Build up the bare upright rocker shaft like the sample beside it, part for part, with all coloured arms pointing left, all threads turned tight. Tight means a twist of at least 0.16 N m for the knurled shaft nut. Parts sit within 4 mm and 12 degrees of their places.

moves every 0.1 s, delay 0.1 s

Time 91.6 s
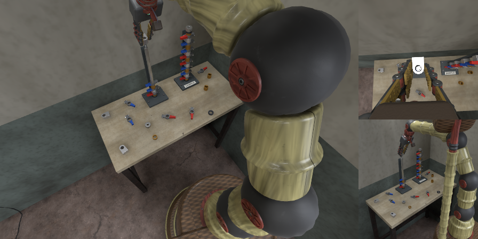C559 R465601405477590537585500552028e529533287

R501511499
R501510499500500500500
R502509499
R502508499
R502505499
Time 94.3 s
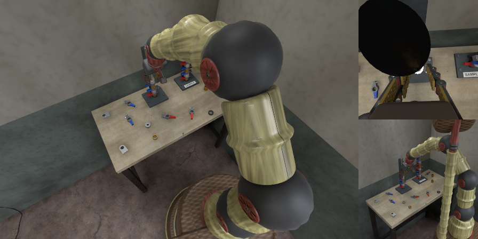C559 R465657405477590536585500552039e523543299

R507489490
R513480480500500500540
R522475471499496499540
R530480468497491497540
R539493468493482495540
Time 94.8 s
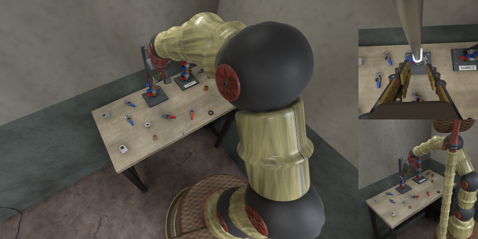C559 R470651397477591535583500555040e527539292

R545506470491475493540
R549518473490471491540
R550523476491469489532
R550527479492469488500
R550529482493469488500
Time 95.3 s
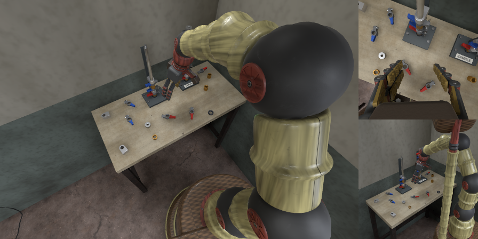C559 R493656384480597513551499586080e534537288

R550532486495469487500
R548534489496469487500
R542535492498474488500
R533534495499482491500
R520530498500490495500
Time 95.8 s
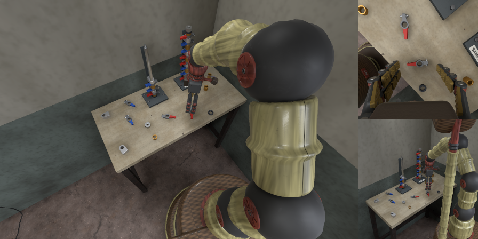C559 R515673379497600500504500600090e535541296

R509524499500496497500
R502514499
R501505499
R501499499500500500500
hold
